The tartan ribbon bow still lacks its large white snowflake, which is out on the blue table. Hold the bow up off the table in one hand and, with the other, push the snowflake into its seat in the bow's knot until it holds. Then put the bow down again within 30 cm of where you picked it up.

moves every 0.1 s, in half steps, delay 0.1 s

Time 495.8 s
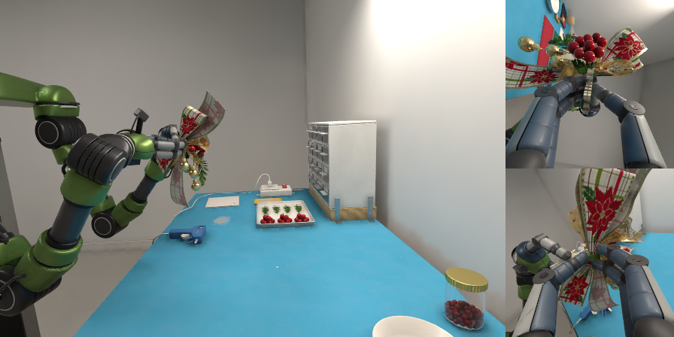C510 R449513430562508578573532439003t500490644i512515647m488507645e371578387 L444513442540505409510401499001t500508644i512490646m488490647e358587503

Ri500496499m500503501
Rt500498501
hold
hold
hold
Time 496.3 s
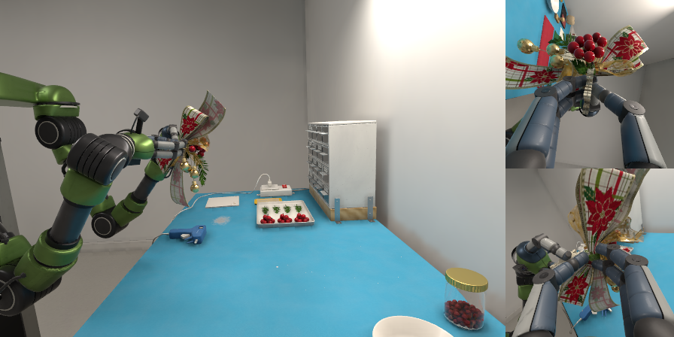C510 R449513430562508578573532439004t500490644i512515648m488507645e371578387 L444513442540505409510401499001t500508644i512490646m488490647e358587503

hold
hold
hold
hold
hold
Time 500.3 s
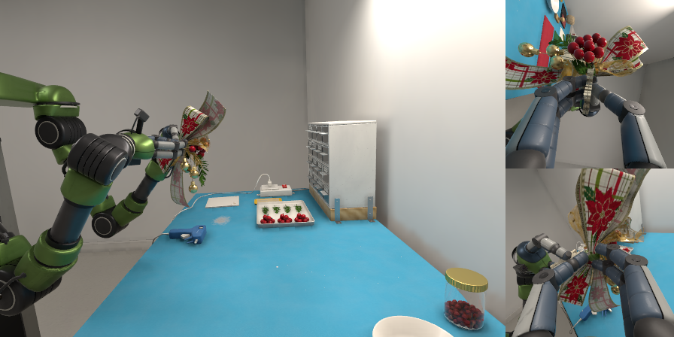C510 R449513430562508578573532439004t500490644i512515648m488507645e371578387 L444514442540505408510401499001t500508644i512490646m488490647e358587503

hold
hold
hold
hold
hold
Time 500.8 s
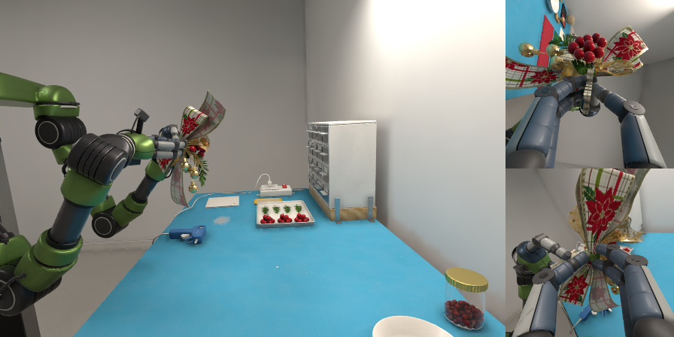C510 R449513430562508578573532439004t500490644i512515648m488507645e371578387 L444514442540505408510401499001t500508644i512490646m488490647e358587503

hold
hold
hold
hold
hold
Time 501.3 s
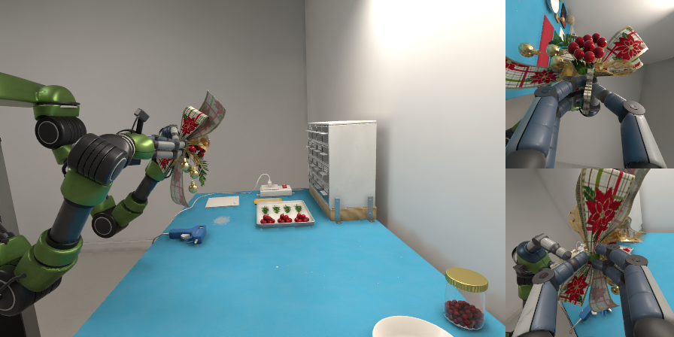C510 R449513430562508578573532439004t500490644i512515648m488507645e371578387 L444514442540505408510401499001t500508644i512490646m488490647e358587503

hold
hold
hold
hold
hold
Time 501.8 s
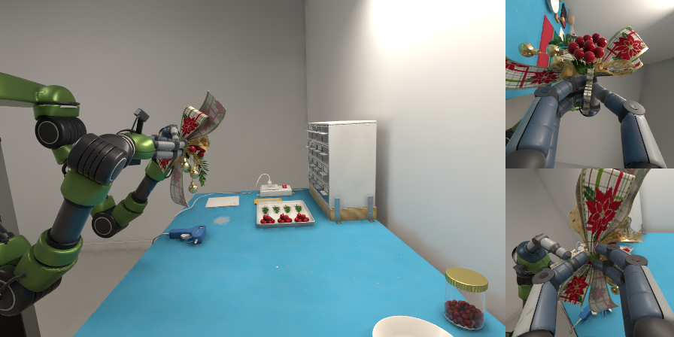C510 R449513430562508578573532439004t500490644i512515648m488507645e371578387 L444514442540505408510401499001t500508644i512490646m488490647e358587503

hold
hold
hold
hold
hold
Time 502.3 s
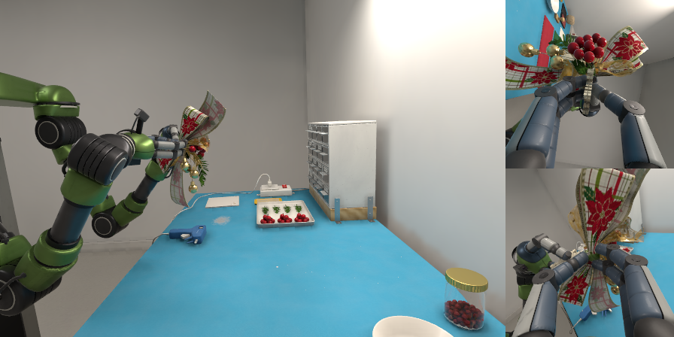C510 R449513430562508578573532439004t500490644i512515648m488507645e371578387 L444514442540505408510401499001t500508644i512490646m488490647e358587503

hold
hold
hold
hold
hold
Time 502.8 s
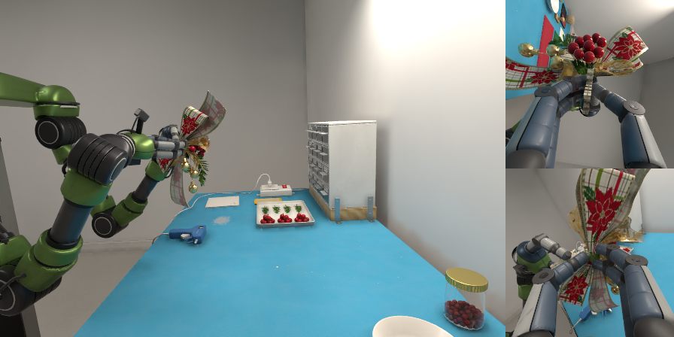C510 R449513430562508578573532439004t500490644i512515648m488507645e371578387 L444514442540505408510401499001t500508644i512490646m488490647e358587503

hold
hold
hold
hold
hold
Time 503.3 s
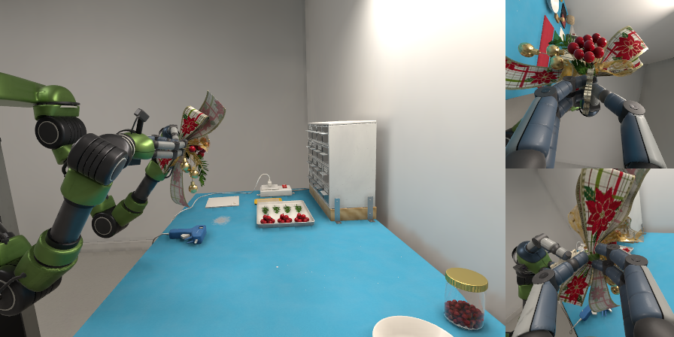C510 R449513430562508578573532439004t500490644i512515648m488507645e371578387 L444514442540505408510401499001t500508644i512490646m488490647e358587503

hold
hold
hold
hold
hold
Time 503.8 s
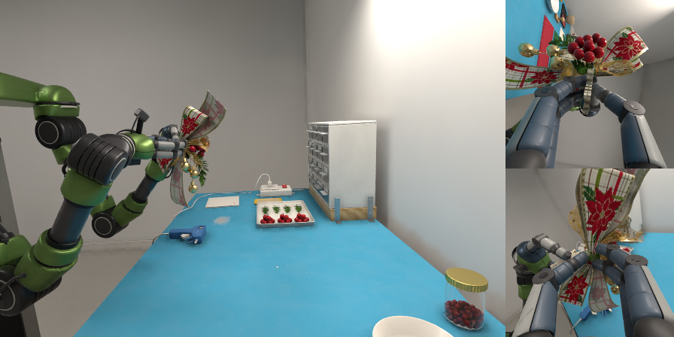C510 R449513430562508578573532439004t500490644i512515648m488507645e371578387 L444514442540505408510401499001t500508644i512490646m488490647e358587503

hold
hold
hold
hold
L498498501
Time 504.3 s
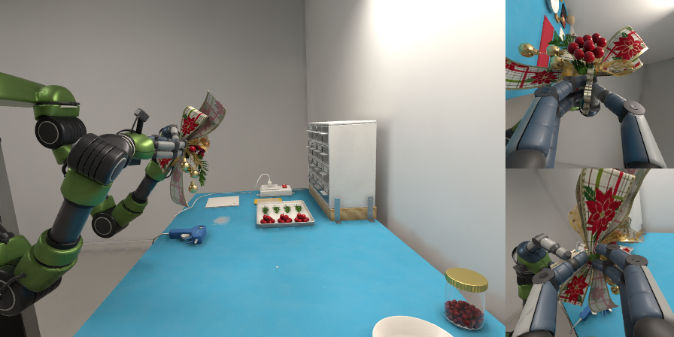C510 R449513430562508578573532439004t500490644i512515648m488507645e371578387 L444514442540505408510401499001t500508644i512490646m488490647e358587503

L499498503
hold
L498498505
hold
hold
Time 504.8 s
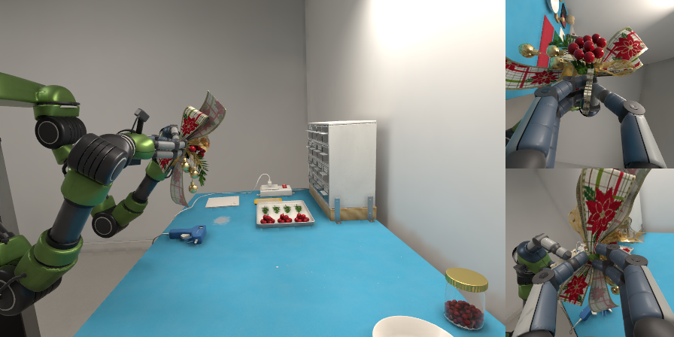C510 R449513430562508578573532439004t500489644i512515648m488507645e371578387 L444514442540505408510401499001t500508644i512490646m488490647e358587503

Rt500499501m500504502
hold
hold
hold
hold
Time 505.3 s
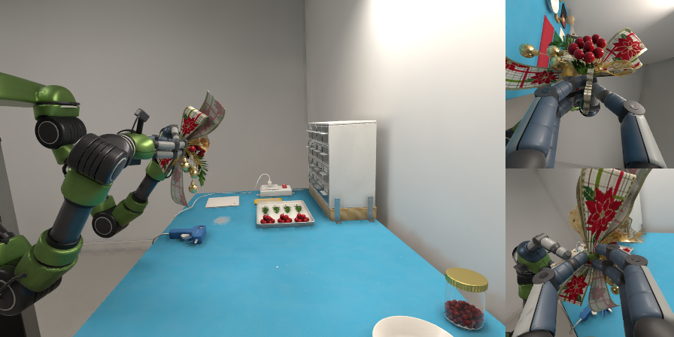C510 R449513430562508578573532439005t500489645i512514648m488506645e371578387 L445514443540505408510401499001t500508644i512490646m488490647e358587503

hold
hold
hold
hold
hold
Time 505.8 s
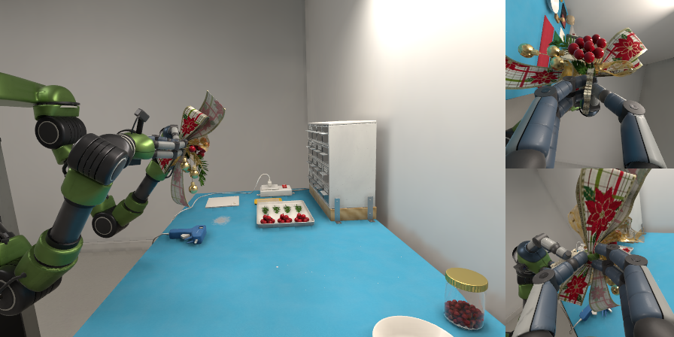C510 R449513430562508578573532439005t500489645i512514648m488506645e371578387 L445514443540505408510401499001t500508644i512490646m488490647e358587503

hold
hold
hold
hold
hold
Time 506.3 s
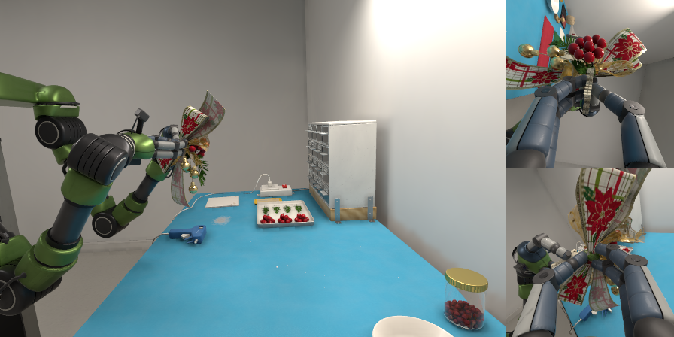C510 R449513430562508578573532439005t500489645i512514648m488506645e371578387 L445514443540505408510401499001t500508644i512490646m488490647e358587503

hold
hold
hold
hold
hold
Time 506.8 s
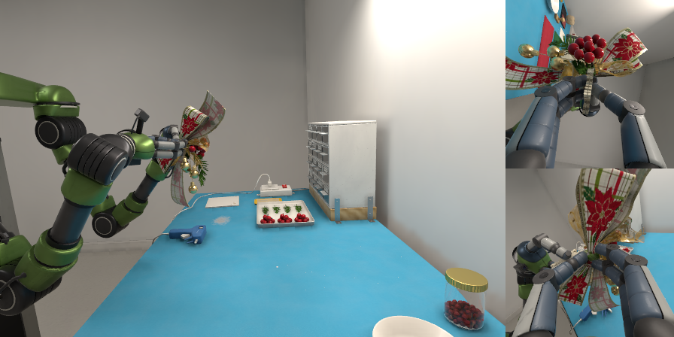C510 R449513430562508578573532439005t500489645i512514648m488506645e371578387 L445514443540505408510401499001t500508644i512490646m488490647e358587503

hold
hold
hold
hold
hold
